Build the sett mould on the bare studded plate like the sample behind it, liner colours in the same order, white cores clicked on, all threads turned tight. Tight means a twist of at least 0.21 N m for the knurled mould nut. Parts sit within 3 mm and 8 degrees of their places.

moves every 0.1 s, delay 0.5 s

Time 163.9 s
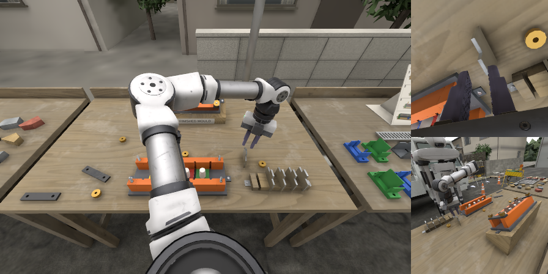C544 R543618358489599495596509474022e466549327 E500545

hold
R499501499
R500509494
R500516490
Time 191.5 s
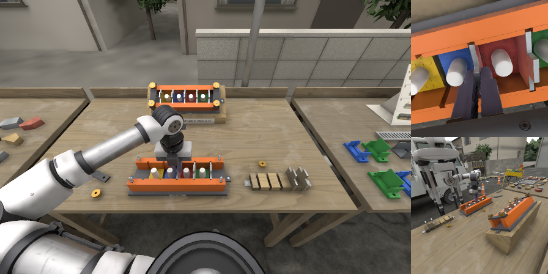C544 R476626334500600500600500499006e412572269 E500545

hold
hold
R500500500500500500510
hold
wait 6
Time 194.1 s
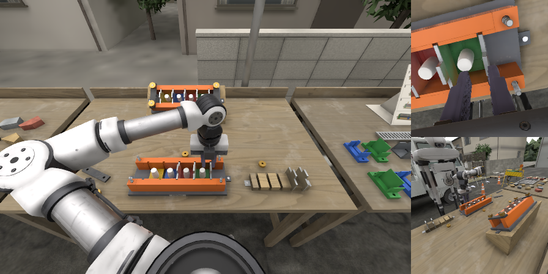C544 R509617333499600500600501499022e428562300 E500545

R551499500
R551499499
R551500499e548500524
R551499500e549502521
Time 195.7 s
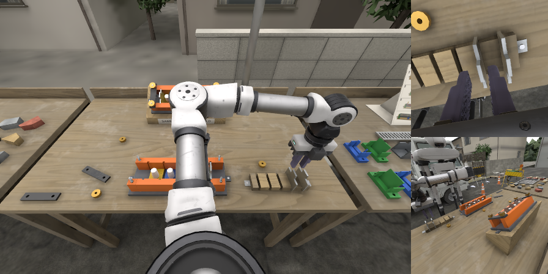C544 R581616331500600500600500499022e490556335 E500545

R500517499
R500513500
R500506500
hold
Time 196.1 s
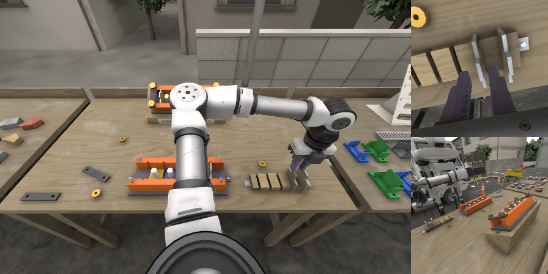C544 R581620329500600501600500500022e490558335 E500545

hold
R500500500500500500478
hold
hold
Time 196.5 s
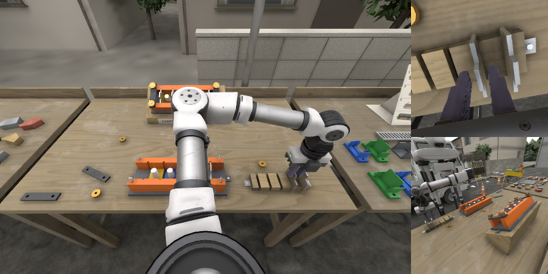C544 R581627328500600501600500500022e490560336 E500545

hold
hold
hold
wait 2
R500490500
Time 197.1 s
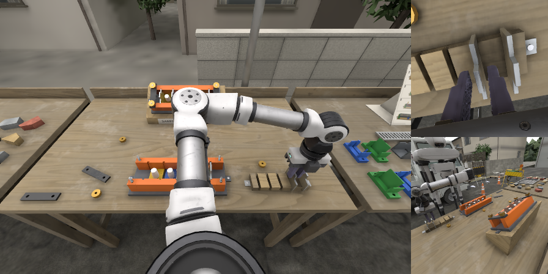C544 R581627328500600501600500500007e490560336 E500545

R497480501
R486474501
R472474501
R460478502
R453483502e452498487
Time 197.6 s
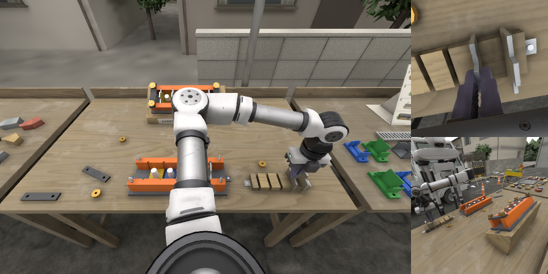C544 R581626328500600501600500500005e490560336 E500545

R450486502e450500483
R449487502
R450486502
R450486502
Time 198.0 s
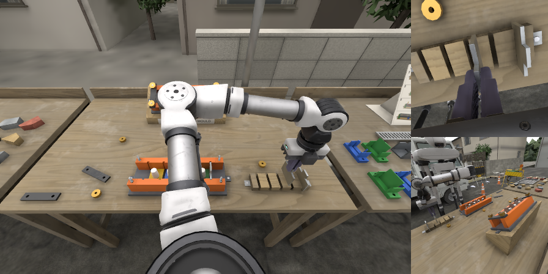C544 R570615329500600501600500500005e479554333 E500545

R450487502
R450487502
R449487502e460508467
R449489502
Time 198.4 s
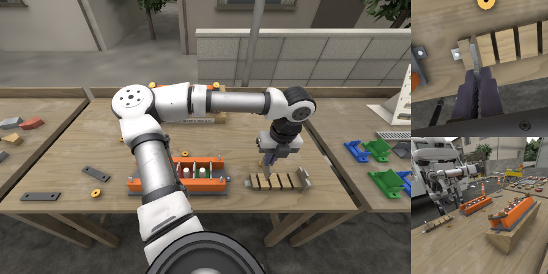C544 R548609330500600501600500499005e457553324 E500545

R449494502
R449498502
R449500502e470504456
R448502502e474499453
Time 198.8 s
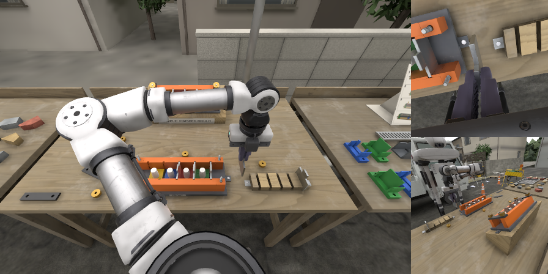C544 R526604331500600501600500499005e438555310 E500545

R448502502e478502455
R448502502e481506457
R448502502e486496456
R449503502500501500500e489496458
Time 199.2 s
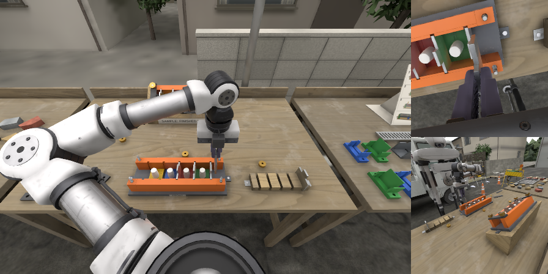C544 R504602332500600501600500499005e423559292 E500545

R453507502
R458512502
R469515501
R480515500
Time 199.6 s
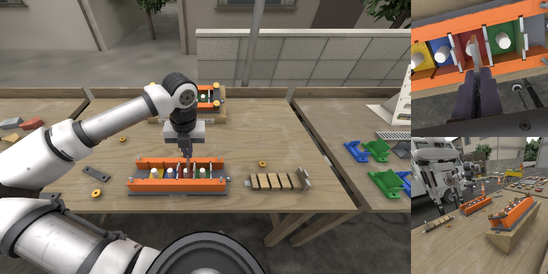C544 R481604333500600501600500499005e415560272 E500545

R491509500
hold
hold
hold
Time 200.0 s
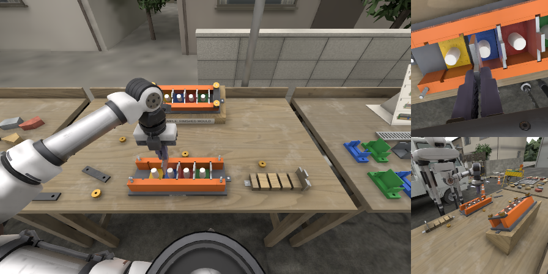C544 R463609334501600501600499498005e411564260 E500545

hold
R500500501
R500502500500499500500
R500504500
R500504500500499500500
